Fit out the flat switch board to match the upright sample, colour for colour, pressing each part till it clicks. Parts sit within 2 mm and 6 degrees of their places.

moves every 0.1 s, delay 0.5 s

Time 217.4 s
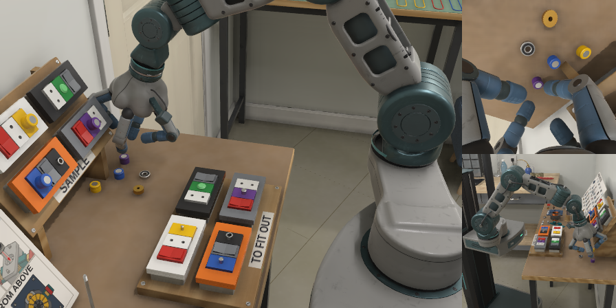C536 R445644450468594508408467521048t500467629i523500658m500534627r478500657e530552428

hold
R500505500
R500511500
R500514500
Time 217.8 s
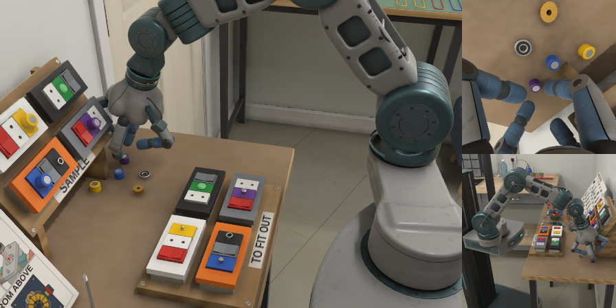C536 R443646450467594508408466521048t500467629i523500658m500534627r478500657e527554428

R500512500
hold
R500502500
hold
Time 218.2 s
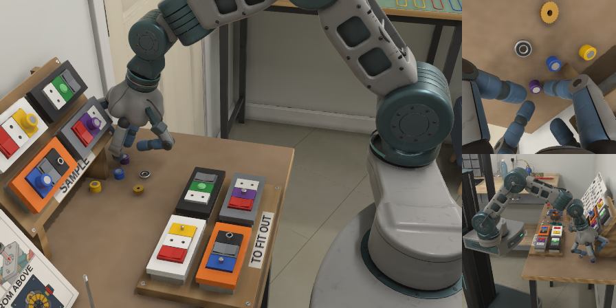C536 R443648450467594508408466521048t500467629i523500658m500534627r478500657e527554428

hold
hold
Ri497500500r503500500
hold
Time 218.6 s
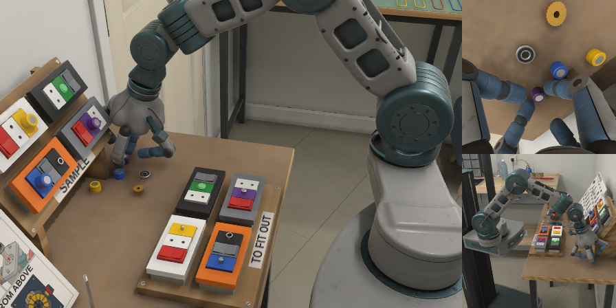C536 R443652450467594508408466521048t500467629i523500658m500534627r478500657e526556429

Ri497500500r503500500
Ri497500500r503500500
Ri497500500r503500500
Ri497500500r503500500
Ri497500500r503500500
Ri497500500r503500500
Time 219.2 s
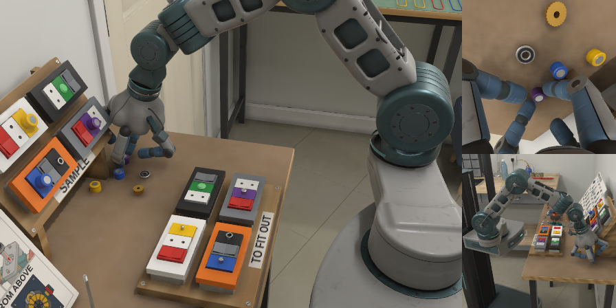C536 R443652450466594508408466521048t500467629i520500657m500534627r480500657e526556429

hold
Ri497500500r503500500
hold
Ri497500500r503500500
hold
R501497500
R505490499
R511483498500499500500
R517478496500495500500
R518479496500492500500
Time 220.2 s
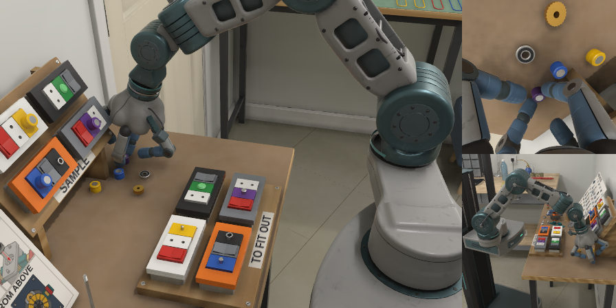C536 R443652450466594508408466521048t500467629i518500659m500534627r482500659e526556429

R515484497500491500500
R516486496499489499500
R521485493499486499500
R526485491500483500500
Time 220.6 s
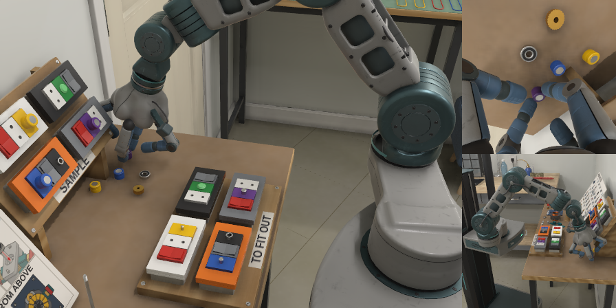C536 R446647449466594508408465519048t500467629i518500660m500534627r482500660e529554428

R529488487500481500500
R530492485500481500500
R530495483499481500500
R530498482499481499500
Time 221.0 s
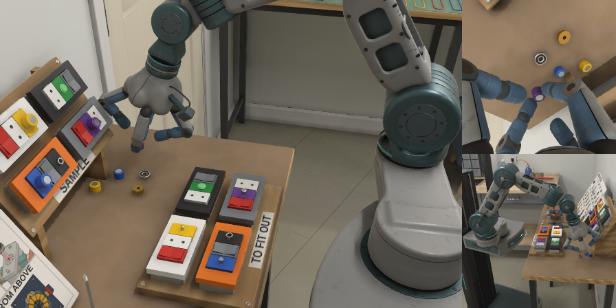C536 R453640447466594502406466506048t500467629i518500660m500534627r482500660e537549427

R529500482499480499500
R529500481500480500500
R530500481500481500500e522498494
R530500481500481499500
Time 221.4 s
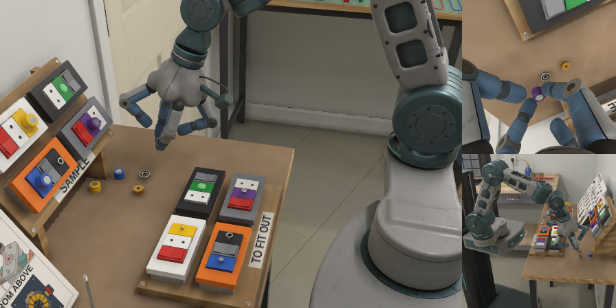C536 R465635441466594494408465480048t500467629i518500660m500534627r482500660e549545426

R530500481499481499500
R529500481499480499500
R530500481499480500500
R530500481500481500500
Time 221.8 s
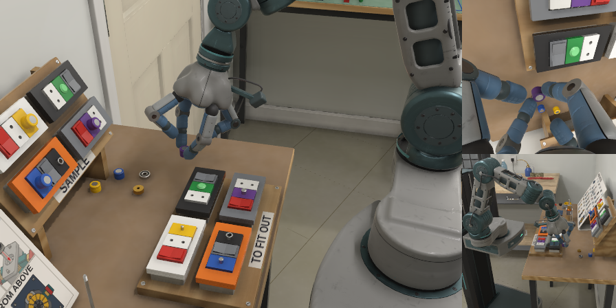C536 R478635433469594484418465455048t500467629i518500660m500534627r482500660e558543424

R530500482500481499500
R529500481500481499500
R529500481499481499500
R528500481499481500500
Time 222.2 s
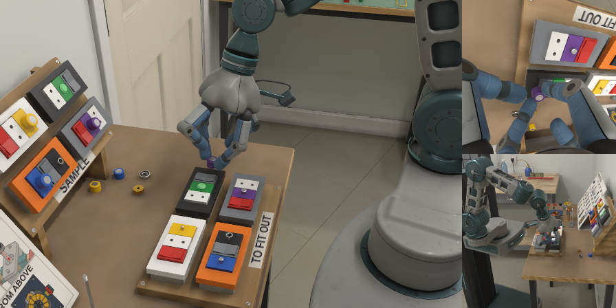C536 R491635425475594476433466434048t500467629i518500660m500534627r482500660e566542422

R524500483500483500500
R515500487500486499500
R502500491500489499500
R489501497499492499500
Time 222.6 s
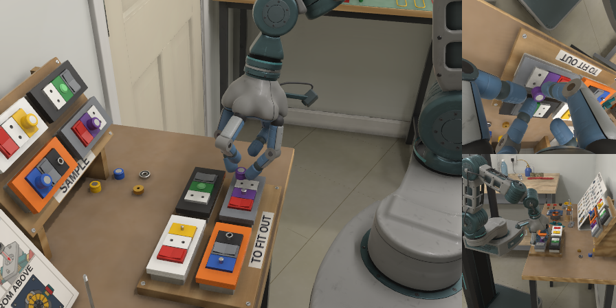C536 R503635417483594471454466418048t500467629i518500660m500534627r482500660e573540418

R481501502
R479501504500498500500
R482502504
R488502503
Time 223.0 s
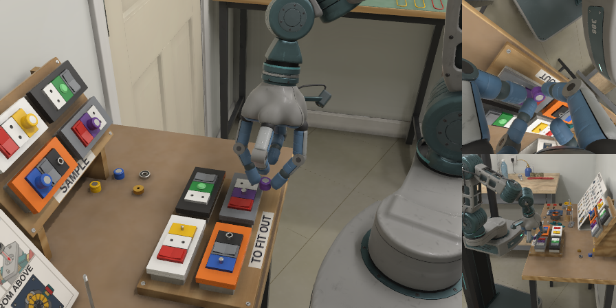C536 R512635410490594467474466410048t500467629i518500660m500534627r482500660e578539416

hold
hold
R500500500
hold
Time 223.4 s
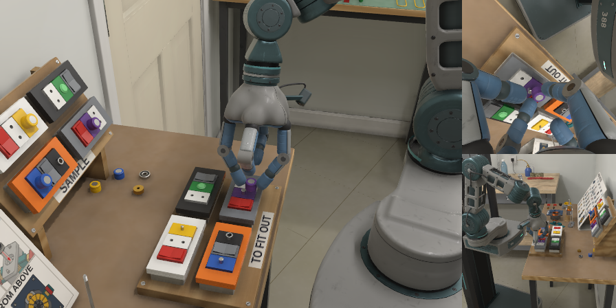C536 R505635411492594466479466408048t500467629i518500660m500534627r482500660e570540419

hold
R500501500
R500503500
R500504500
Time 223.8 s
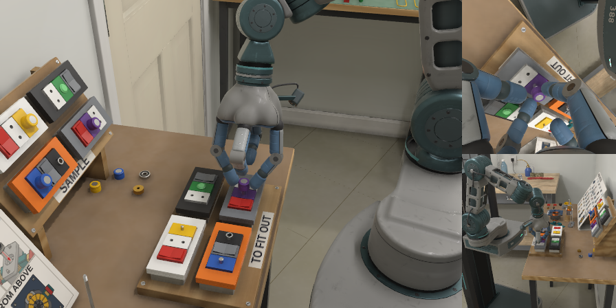C536 R503636411492594467479466408048t500467629i518500660m500534627r482500660e567541420

R500505500
R500505500
R500504501
hold
R500501500
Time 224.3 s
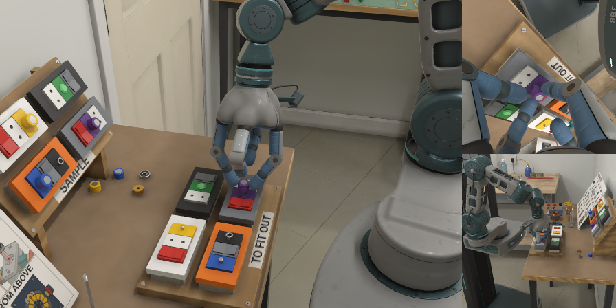C536 R503637412492594466479466408048t500467629i518500660m500534627r482500660e567541420

hold
hold
hold
Ri504500500r496500500
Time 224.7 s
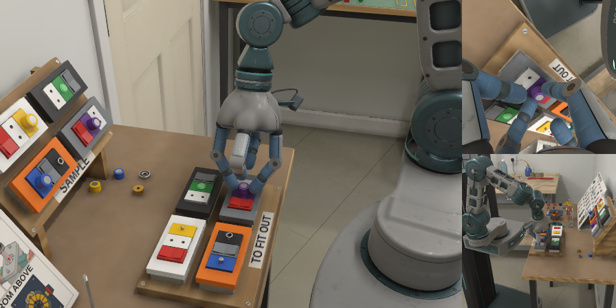C536 R503638412492594466479466408048t500467629i518500660m500534627r482500660e566541420

Ri503500500r497500500
Ri503500500r497500500
hold
Ri502500500r498500500
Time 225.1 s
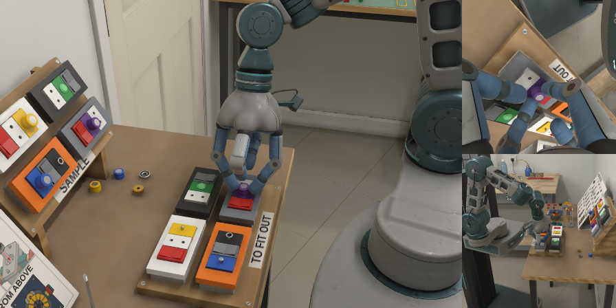C536 R503639412492594467479466408048t500467629i518500660m500534627r482500660e566541420

Ri503500500r497500500
Rr497500500
hold
Ri501500499r499500499
hold
Ri500500499r500500499
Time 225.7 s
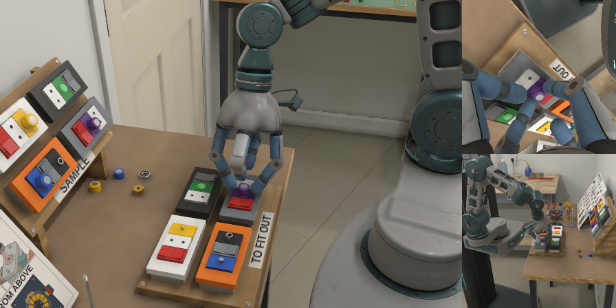C536 R503639412492594467479466408048t500467629i522500660m500534627r479500660e566541420

Ri498500499r501500499
Ri498500499
R500495500i498500499r501500499
R500487500i499500499
R502486499504500499500
R506492497510500497500
R509498494515500496500
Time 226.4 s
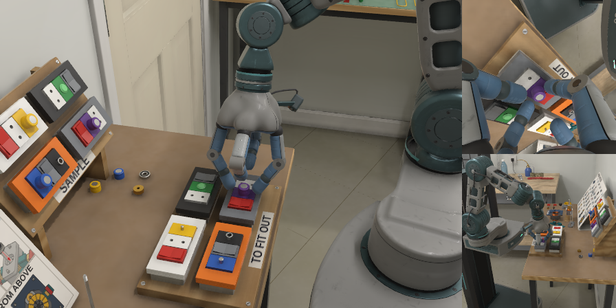C536 R503639412492594467479466408048t500467629i524500659m500534627r477500658e566541420

R509500493518500496500
R509500495517500496500e509499490
R508500496515500496500
R506503497511500498500
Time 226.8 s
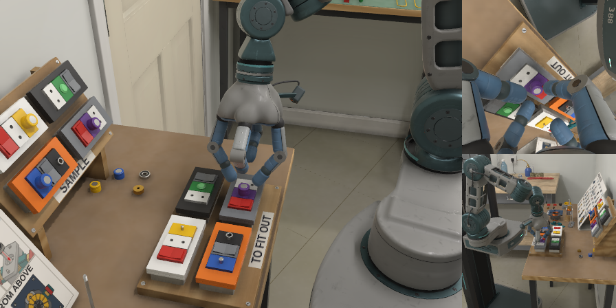C536 R503634412493595470479469407048t500467629i522500658m500534627r478500658e568540419

R502508498
R500511499
R499510500
R500509500
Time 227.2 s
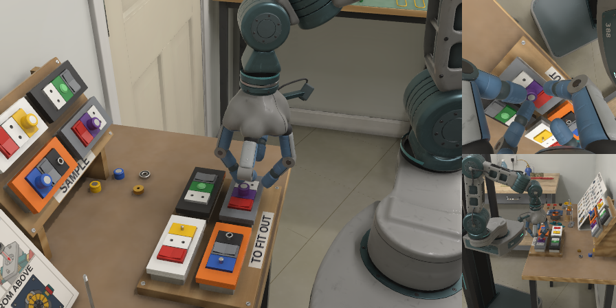C536 R507634410499600493477493403048t500467629i522500658m500534627r478500658e573539415

Rr495500503
Rr495500504
Rr495500504
hold
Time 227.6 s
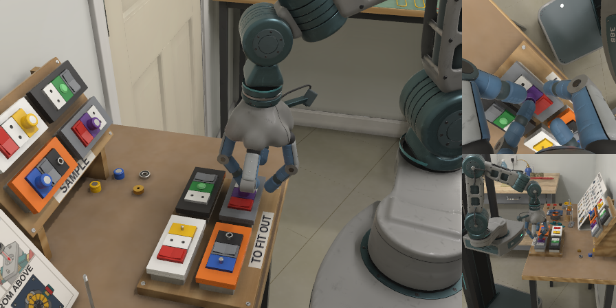C536 R508637410499600500477500403048t500467629i522500658m500534627r480500656e573539414

Rr494500504
R503501499r493500504
R503494499r492500504
R501490500r492500504
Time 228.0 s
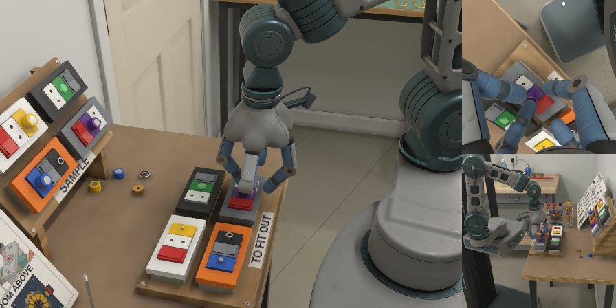C536 R507637410498600501477500403048t500467629i522500658m500534627r482500655e573539414

R500488500r496500502
R500491500r501500500
R499496500500500499500r504500498
hold
hold
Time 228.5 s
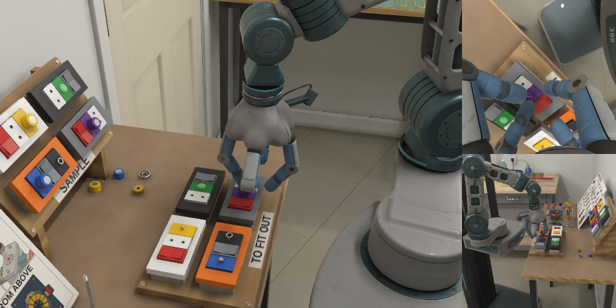C536 R508636409499600500478500403048t500467629i522500658m500534627r476500658e573539414

hold
Rr492500499
Rr483500504
Rr481500505
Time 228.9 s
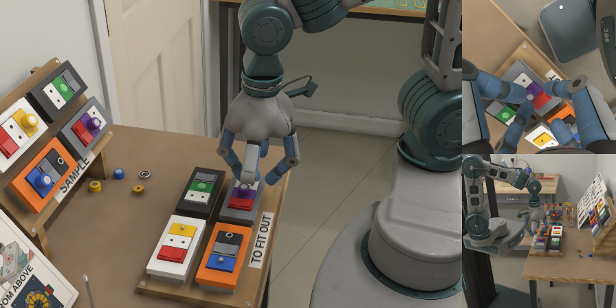C536 R508633409500600500478500403048t500467629i522500658m500534627r476500658e574539414

Rr481500504
Rr480500502
Rr480500501
Rr480500500
Rr480500499
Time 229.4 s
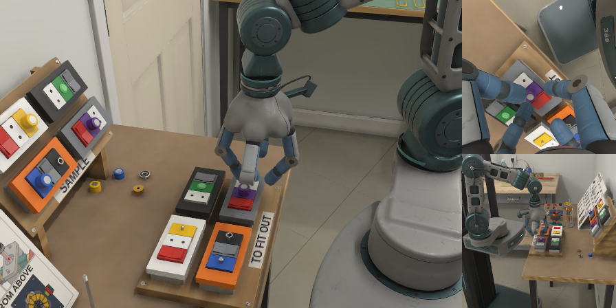C536 R508633410500600500478500403048t500467629i522500658m500534627r471500658e574539414

Rr480500498
Rr483500498
Rr487500498
Rr489500498
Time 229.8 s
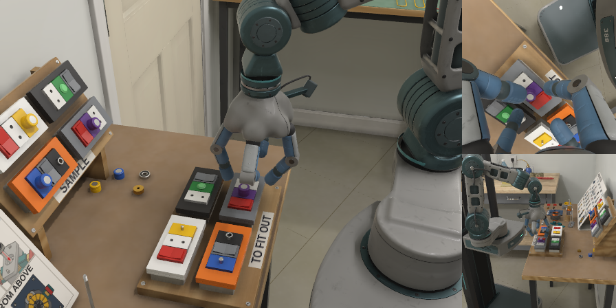C536 R508633410500600500478500403048t500467629i522500658m500534627r448500662e574539414

Rr491500498
R497500502r492500498
R491500505r493500499
R480500511r494500499
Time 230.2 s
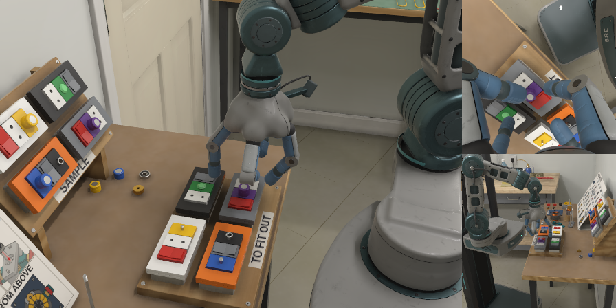C536 R508633410500600500478500403048t500467629i522500658m500534627r425500661e574539414

R469500518500500499500r495500499
R461501522499500498500
R457501524499500498500
R455500525500500498500
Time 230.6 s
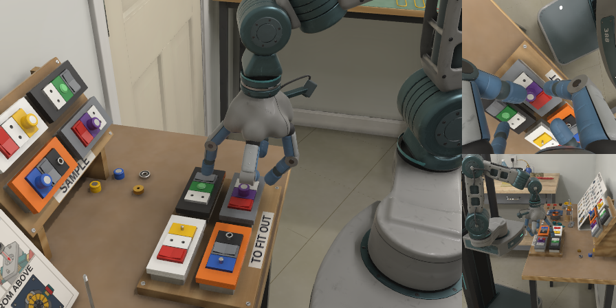C536 R507633410500600500478500403048t500467629i522500658m500534627r414500659e573539414

R455500525500500498500
R455505524500500498500
R457513522500500498500e455519510
R464521517500500498500e458521509
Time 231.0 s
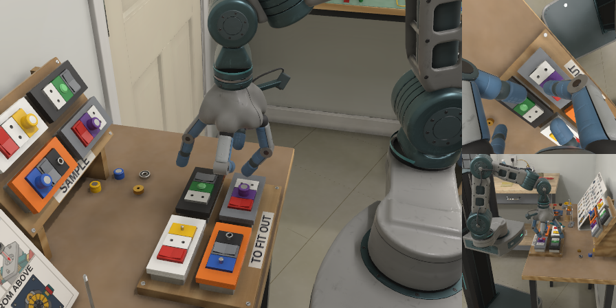C536 R496633416502600499478500403048t500467629i522500658m500534627r408500658e561540416

R474526511e469518506
R483524506501501500500
R490519502
R495511501
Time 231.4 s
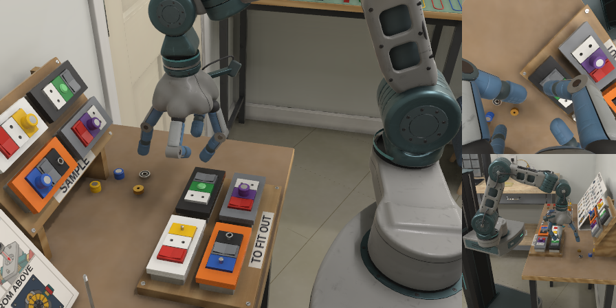C536 R477633427506600498478499402048t500467629i522500658m500534627r407500658e541545420

hold
hold
R500500499
hold
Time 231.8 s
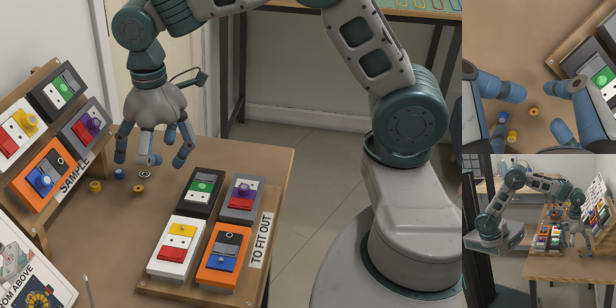C536 R466643432509600498478500403048t500467629i522500658m500534627r407500658e527553423

hold
hold
R499504500
R499507500
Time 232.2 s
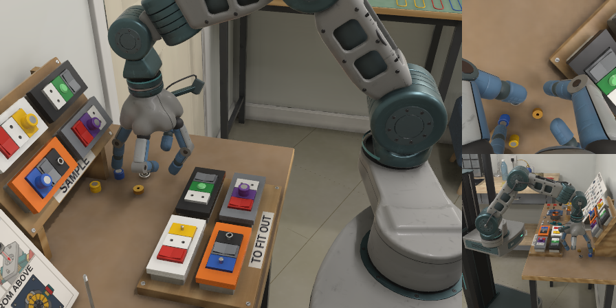C536 R464646432508600498477500403048t500467629i522500658m500534627r407500658e525554423

R499507500
R501504501
R505503506r499500500
R509502512r499500500
R514501517
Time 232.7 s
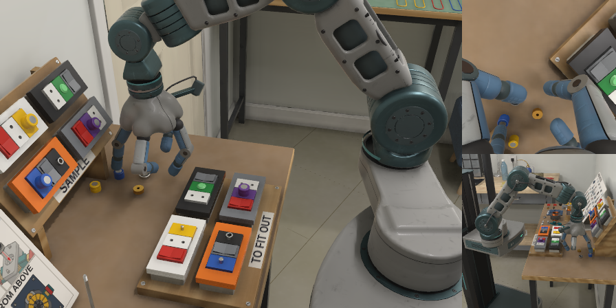C536 R464647432508600498477500403048t500467629i522500658m500534627r407500658e525554423

R516501519r504500501
R514501516r506500502
R510500513
R506495508r508500503
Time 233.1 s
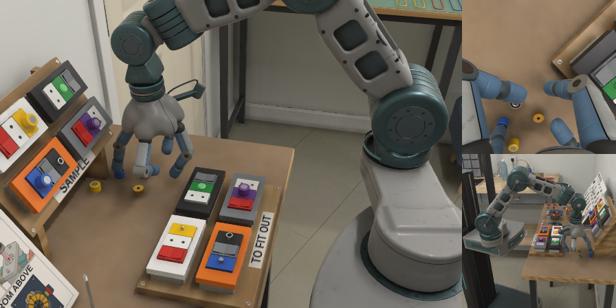C536 R465648433507600499478500403048t500467629i522500658m500534627r405500657e525554424

R502491503r509500503
R493491502r505500502
R484495504500500501500r498500499
R472498507500499503500r495500498
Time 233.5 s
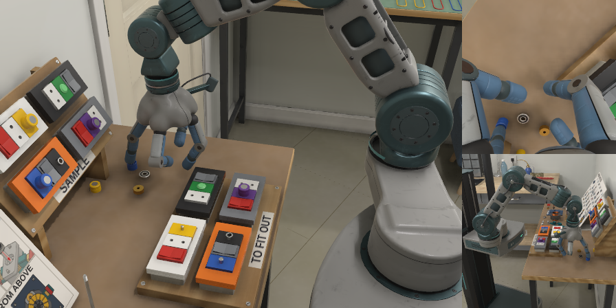C536 R470648440507600498478500403048t500467629i522500658m500534627r405500657e529553426

R464498509501500504500r494500498
R463498509502500505500
R467499508502500505500e483512503
R477501506
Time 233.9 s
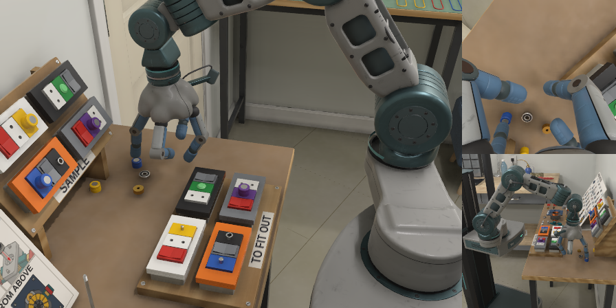C536 R469645442508600498477500403048t500467629i522500658m500534627r413500660e530552427

R487504503
R494504501500500501500
hold
R500500500
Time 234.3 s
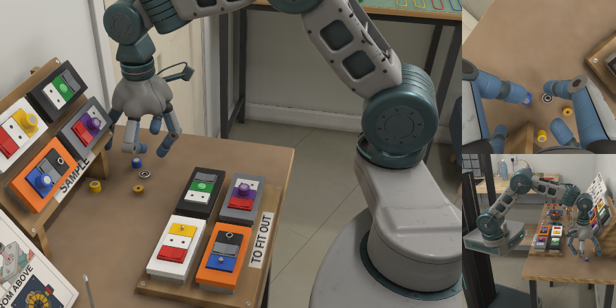C536 R455644446502600500478500403048t500467629i522500658m500534627r407500657e521556428

hold
hold
Rr501500499
Rr519500506
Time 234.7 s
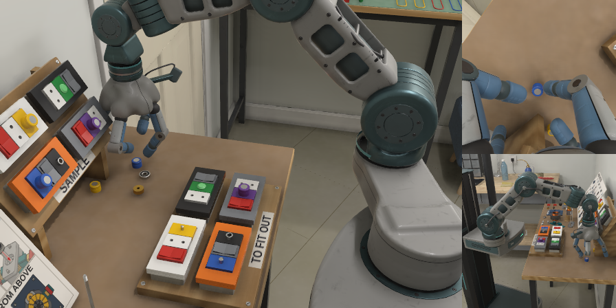C536 R450646447500600500478500403048t500467629i522500658m500534627r406500657e517559429

Rr520500506
Rr520500505
Rr520500504
Rr520500502
Rr520500501
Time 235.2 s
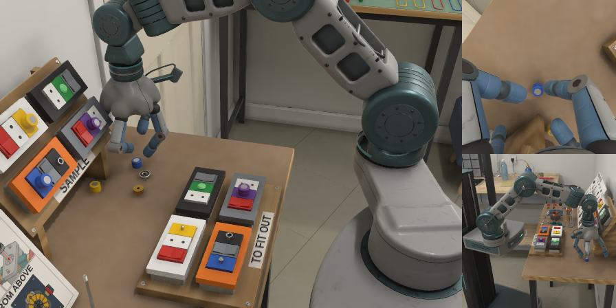C536 R450646447500600500477500403048t500467629i522500658m500534627r407500657e517559429

Rr520500500
Rr520500499
Rr520500498
Rr520500497
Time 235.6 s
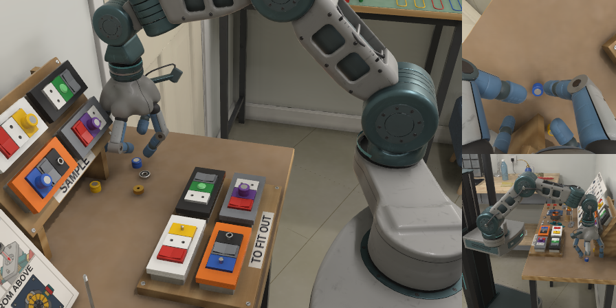C536 R450646447500600500478500403048t500467629i522500658m500534627r431500664e517559429

Rr516500496
Rr512500496
Rr508500496
Rr506500497
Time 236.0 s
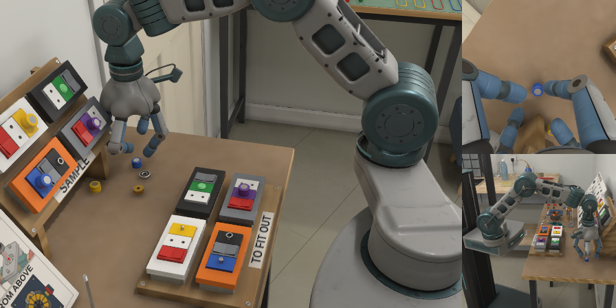C536 R450646447500600500478500403048t500467629i522500658m500534627r455500664e517559429

hold
hold
hold
hold
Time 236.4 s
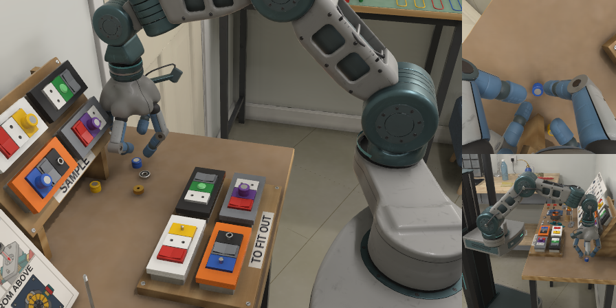C536 R450646447500600500478500403048t500467629i522500658m500534627r473500660e517559429

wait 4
R498503500
R497507500
R497511500
R498512500
R499511499
R500509499
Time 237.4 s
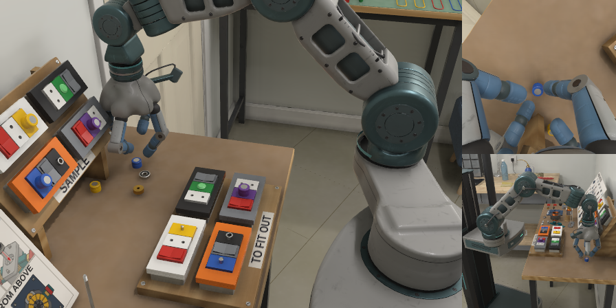C536 R450646447500600500478500403048t500467629i522500658m500534627r478500658e517559429

R500506499
hold
hold
hold
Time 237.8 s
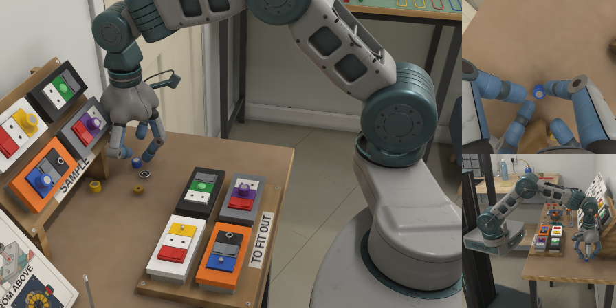C536 R449650447500600500477500403048t500467629i522500658m500534627r478500658e515561430

Ri497500500r503500500
hold
Ri497500500r503500500
Ri497500500r503500500
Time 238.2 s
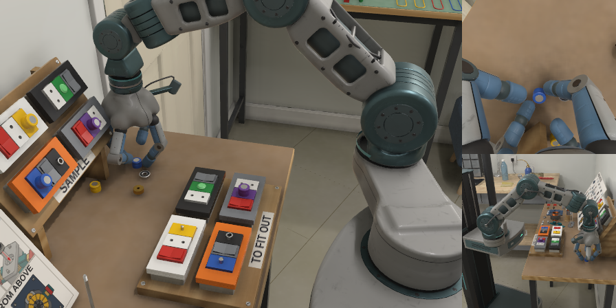C536 R449652447500600499477499403048t500467629i522500658m500534627r478500658e514562430

Ri497500500r503500500
Ri497500500r503500500
Ri497500500r503500500
Ri497500500r503500500
hold
Ri497500500r503500500
hold
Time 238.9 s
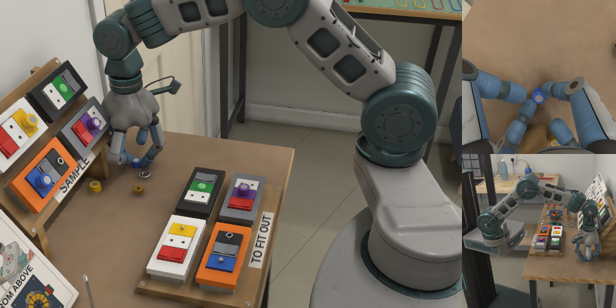C536 R449652447500600499477499403048t500467629i518500658m500534627r482500658e514562430

Ri497500500r503500500
hold
R502496499
R506489498
R511482497
R516477496
R519478495
R519482496
R520483490
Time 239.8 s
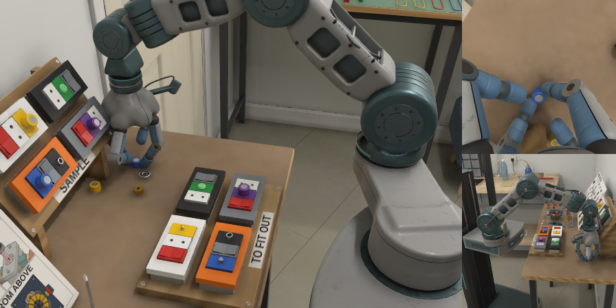C536 R449652447500600499477499403048t500467629i518500660m500534627r482500660e515561430

R525481479
R529483466
R528490455
R524497450
